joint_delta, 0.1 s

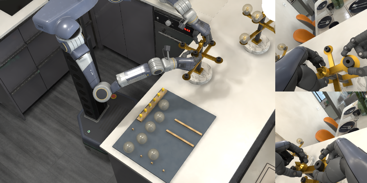R joints 18 48 -58 79 53 -27 69, 619 101 255, 8 97 -25, 100 -8 0, 17, tips 15 24 124, 15 69 126, 6 43 74, -10 41 66, -22 40 59. L joints 32 78 -62 83 45 -90 46, 616 176 262, -1 -1 -100, -99 -13 1, 25, tips 15 -28 124, 24 -69 125, 6 -68 125, -9 -40 64, -21 -39 58. Torso joints 703. Base. Camera 1045 -1074 1614, -34 49 -80, 87 49 -8

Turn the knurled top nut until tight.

R501500499499502501499499t500500500i500500500m500500500r500500500l500500500 L416532469443417366764493t500495500i500505500m500499500r500500502l500501501 B500500500
